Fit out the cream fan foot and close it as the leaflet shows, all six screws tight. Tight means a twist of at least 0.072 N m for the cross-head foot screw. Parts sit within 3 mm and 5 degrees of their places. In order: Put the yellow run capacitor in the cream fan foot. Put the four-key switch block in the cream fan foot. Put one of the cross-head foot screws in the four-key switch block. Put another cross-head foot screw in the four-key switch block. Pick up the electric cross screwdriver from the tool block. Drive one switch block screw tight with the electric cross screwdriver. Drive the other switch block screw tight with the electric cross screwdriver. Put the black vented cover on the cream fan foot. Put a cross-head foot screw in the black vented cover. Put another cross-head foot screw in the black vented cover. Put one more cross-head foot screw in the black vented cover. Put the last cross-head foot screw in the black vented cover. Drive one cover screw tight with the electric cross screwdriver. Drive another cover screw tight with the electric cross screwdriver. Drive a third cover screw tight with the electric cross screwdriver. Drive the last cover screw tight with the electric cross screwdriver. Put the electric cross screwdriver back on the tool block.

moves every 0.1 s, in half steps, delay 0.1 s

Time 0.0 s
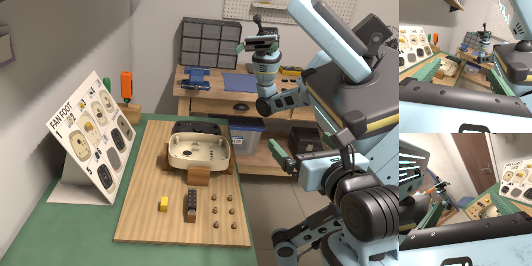C530 R551563501460507409411522541110e591634556 L557575378480507598597491520110e586645322

hold
B500498500
B502494501
B504487503
B505481505
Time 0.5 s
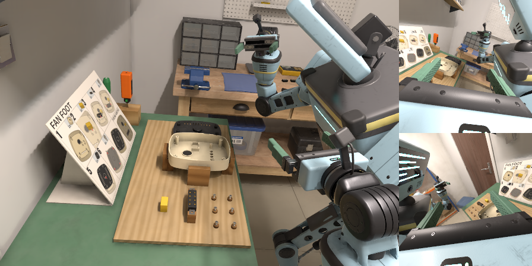C530 R551563502460507409411521541110e591634557 L556575379480507598597491521110e585645323

B507476506
B508472506
B509468507
B510466508
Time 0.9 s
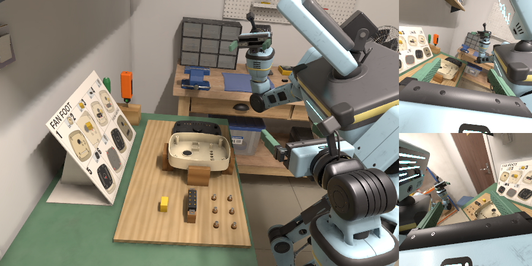C530 R546563512461507408411522539110e586634566 L554575388478507597597491522110e584645332

B510465508
B510465508
B509467508
B508470507
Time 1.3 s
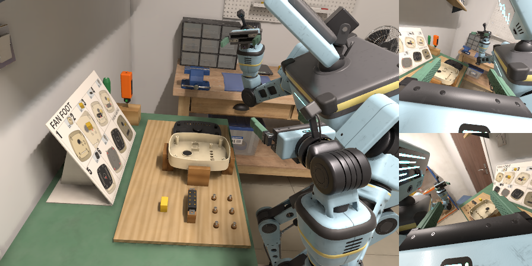C530 R539563525464507407410522537110e578634579 L550575402476507597596491525110e582645346

B507474506
B506479505
B505485504
B503491502
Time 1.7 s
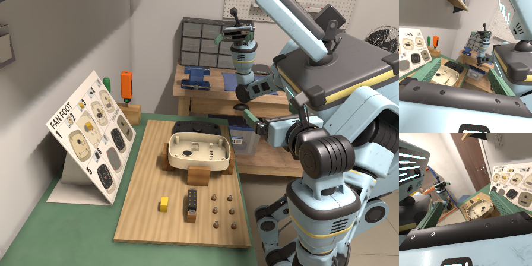C530 R535563534465507406409522535110e572634590 L548575411474507596596491526110e580645357

hold
hold
hold
E510497
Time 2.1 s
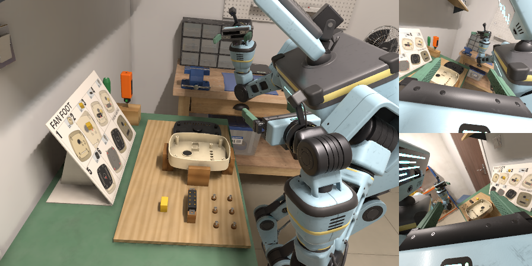C530 R534563535466507406409522535110e570634592 L547575412474507596596491527110e580645359

E532490
E557482
E569478
E558481
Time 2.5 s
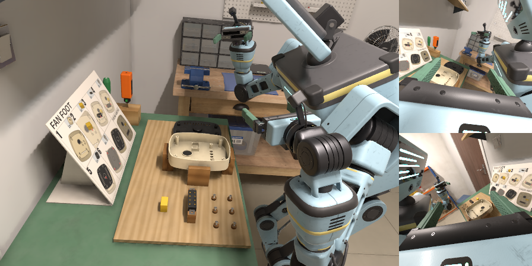C530 R534563535465507406409522535110e570634592 L547575412474507596596491527110e580645359

hold
hold
hold
hold
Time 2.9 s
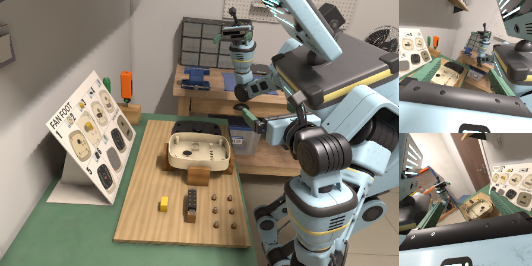C530 R534563535465507406409522535110e570634592 L547575412474507596596491527110e580645359

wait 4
R498500498
R494500496500500498500
R488500493502500496500e490494499
R485502491502498494500e484490499
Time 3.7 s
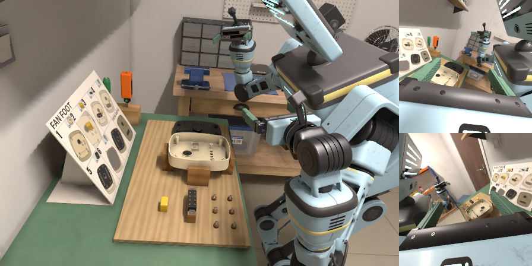C530 R533563534466507406409523535110e570634592 L547575412474507596596491527110e580645359

R481502487503498492500e482490499
R477502484505500490500e482486501
R471502482505500490500e478482500
R468506478507500488500e476482500
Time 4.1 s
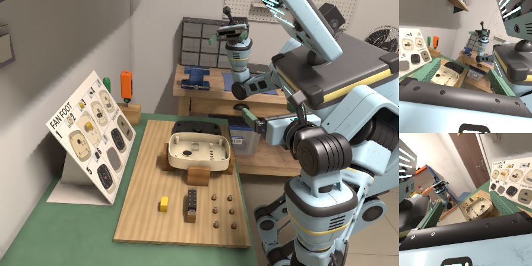C530 R529563531467512406410527535110e566631592 L547574412474507596596491527110e580645359

R466508475507500486500e474478498
R464508473509502487500e474474500
R460510471511504485500e472472500
R456514471511504485500e474470500
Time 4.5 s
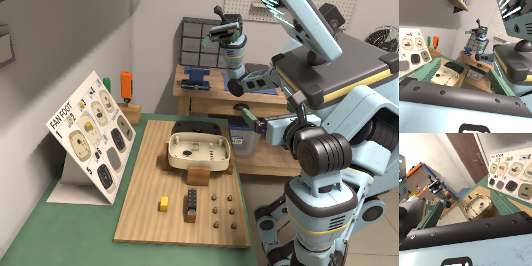C530 R520565525468523408414535538110e559625592 L547575412474507596596491527110e580645359

R454516471513504485500e474468500
R454520469515508483500e472464500
R454522471517510483500
R452526472517512483500
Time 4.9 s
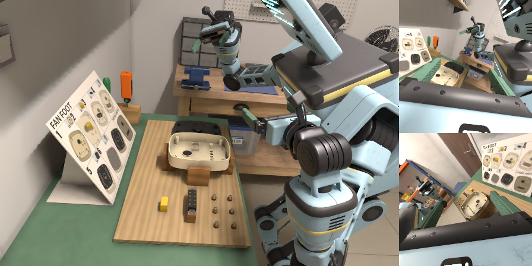C530 R511569519468535412420540545110e554619592 L547575412474507596596491527110e580645359

R450530476519514483500e478460500
R449534480521516484500e482454505
R449536488521518486500e484456503
R448536494521520486500e484458501
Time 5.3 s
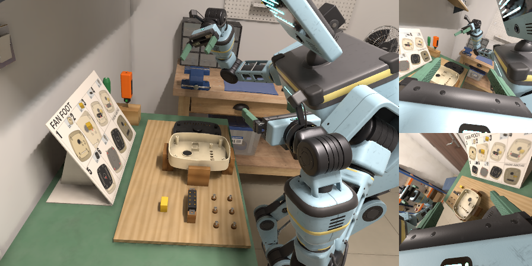C530 R500575514465552422430541559110e549610592 L547575412474507596596491527110e580645359

R450538500523522488500e486456501
R449540508523524488500e490456503
R451538514523524490500e492458503
R452536523523526492500e494458504
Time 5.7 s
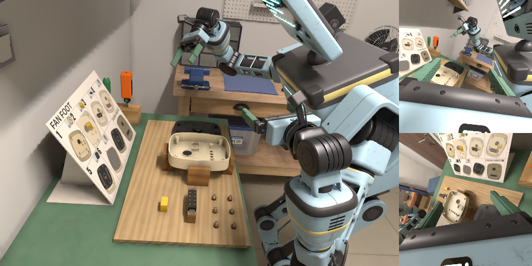C530 R488584514459568439446536576110e546601592 L547575412474507596596491527110e580645359

R456536529523526494500e496460504
R457534535523526494500e498462504
R461530541520526495500e500466504
R465526544520526497500e502468504
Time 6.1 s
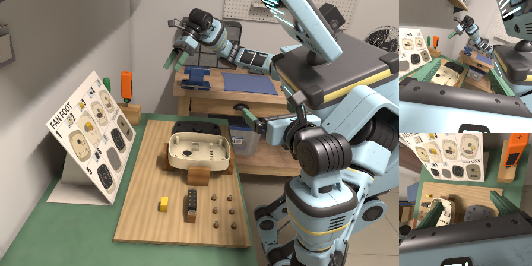C530 R479591521453579460463524590110e545592593 L547575412474507596596491527110e580645359

R469524546518524497500e504468504
R468520548516524497500e504470504
R473518546516522499500e504476504
R479514545514520499500e502482502
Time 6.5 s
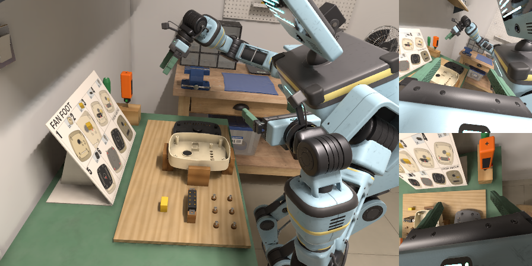C530 R471597531449584479481513597110e546586593 L547575412474507596596491527110e580645359

R483510541512518501500e506480504
R485510539512516501500e506482504
R488506533510514501500e506486504
R490506525508510501500e500492500
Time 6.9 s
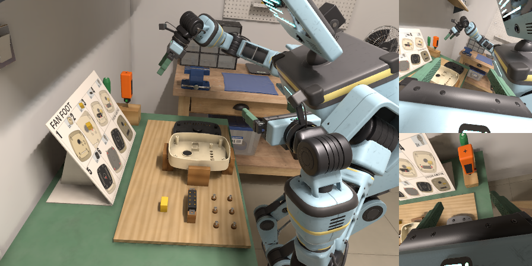C530 R468599539447585494494503600110e547581594 L547575412474507596596491527110e580645359

R493502520506508500500e500494500
R497502514e500498500
Re504494502
R500502502
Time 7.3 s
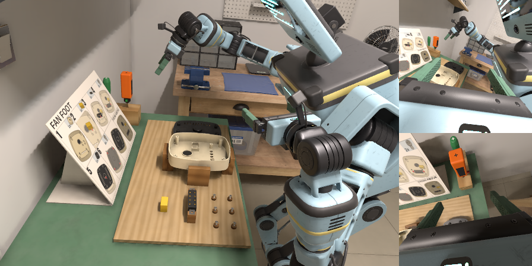C530 R466600543447585499499500600110e547580594 L547575412474507596596491527110e579645358

hold
hold
hold
hold
L498500502
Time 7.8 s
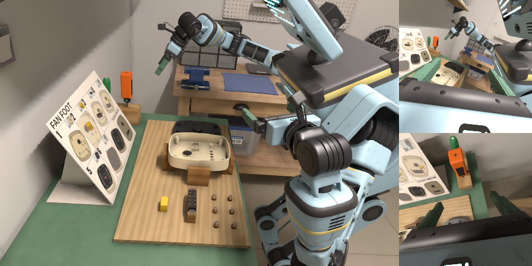C530 R466600543447585499499500600110e547580595 L547575412474507596596491527110e580645359

L494500506498500496500
L489502509496500494500
L485504513497500492500e484492495
L483504519495500490500e478490496
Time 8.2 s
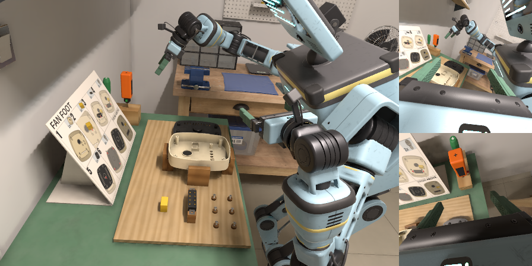C530 R466600543447585499499500600110e547580595 L546575414474510596596488527110e579644358

L478504522493500487500e478484494
L474506524491500485500e478480492
L470512528491498483500e478480492
L468514532489496483500e477476492
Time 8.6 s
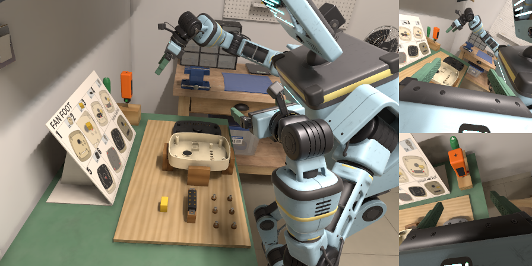C530 R466600543447585499499500600110e547580595 L540576419476518595594480527110e575641357

L467516534487496481500e475472492
L465520536486494479500
L461526535484492479500
L459530535482490479500
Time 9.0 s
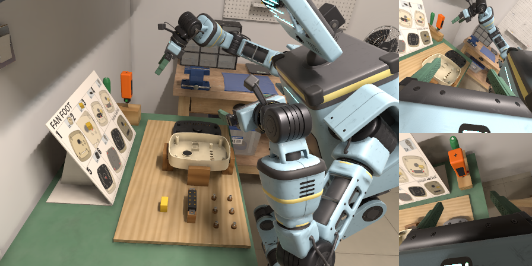C530 R466600543447585499499500600110e547580595 L533580426476530592589469533110e569635355

L459534535480486478500e475460488
L460538531480484478500e479458484
L460544527478482478500e479458486
L456548521477478480500e479456490
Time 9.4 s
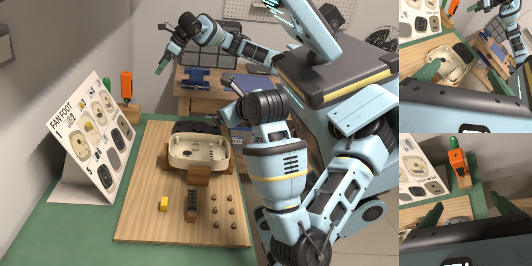C530 R466600543447585499499500600110e547580595 L524588433474548584579461547110e563627353

L455550515477476482500e483458489
L457554509475474484500e483458489
L458556501475474486500e485458489
L456558493475472486500e489456487
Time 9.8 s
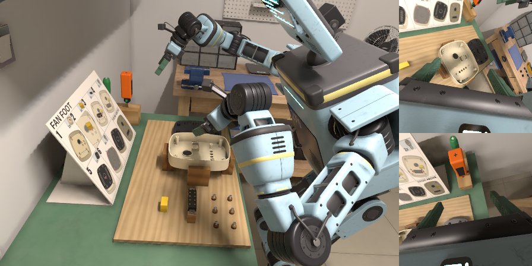C530 R466600543447585499499500600110e547580595 L514600437468566568563462567110e559618351

L457556485477470490500e493458487
L460554477477470492500e495460488
L460552471478470494500e495462490
L460550465478470496500e497464490
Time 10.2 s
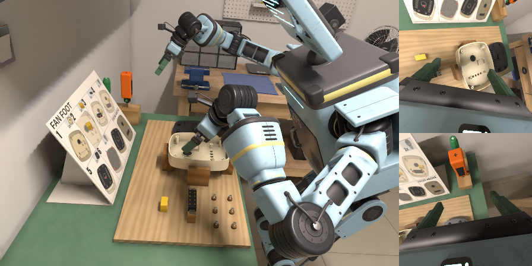C530 R466600543447585499499500600110e547580595 L505612433461579547544471585110e557609349

L465546459480470497500e499466490
L469540458482472499500e501468490
L471538456482474501500e501470490
L473534454484476503500e503472490
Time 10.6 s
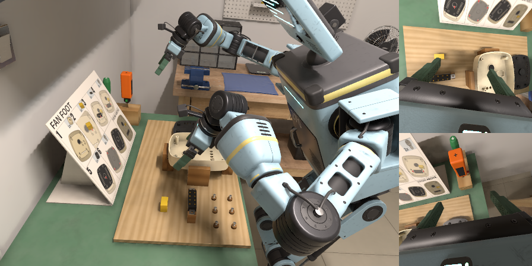C530 R466600543447585499499500600110e547580595 L497623423454586523521485597110e557600346

L477528456486478503500e503476492
L481522458486480503500e502480494
L485520463488484501500e502482494
L486516467492486501500e502484496
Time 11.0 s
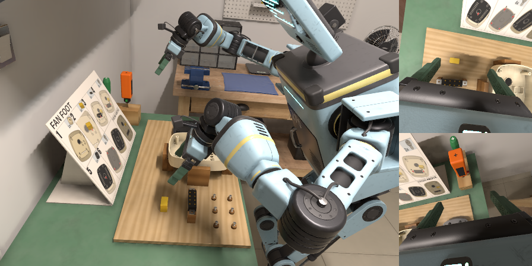C530 R466599543447585499499500600110e547580595 L493628415450586509508495600110e557596345

L490512471494488502500e504490494
L493508479494492504500e504492494
L495506486496496502500e502494498
L498502494498498500500
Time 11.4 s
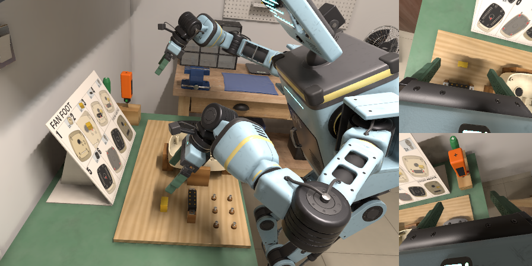C530 R466600543447585499499500600110e547580595 L491630409449586501501499600110e558594344

L498500498
hold
hold
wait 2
R482506499500502500490 L496516502500500500485
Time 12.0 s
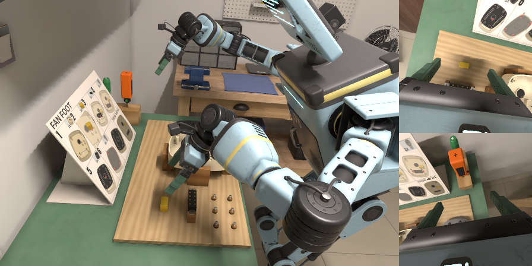C530 R466600543447585499499500600110e547580595 L490630409449586500500500600110e558593343

R460514499500502500475 L492532501500500500463
R442522500 L488546499
R434524501500500500480 L486550499500500500465
R442522502 L486544501
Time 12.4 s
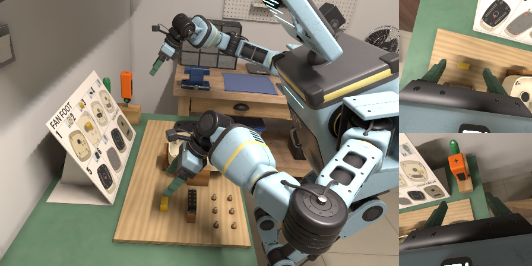C530 R457603543447585500500500600078e541581589 L488638409449586500500500600072e558598344

R456516501 L490534501
R474508500 L496520502
L498508500
L500502500
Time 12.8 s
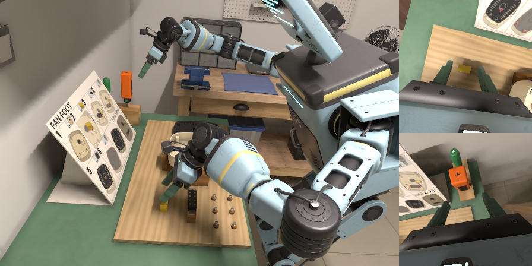C530 R449606543448585500500500600076e538582586 L487644409449586500500500600058e558600345

hold
hold
hold
L500518500
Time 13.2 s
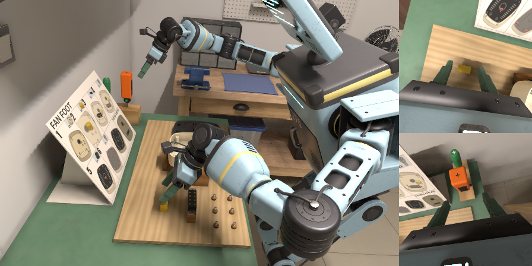C530 R449606543447585500500500600076e538582586 L487644409449586500500500600058e558600345

L500536502502500498500
L498538502e498510506
L498530502
L500526502500500500500
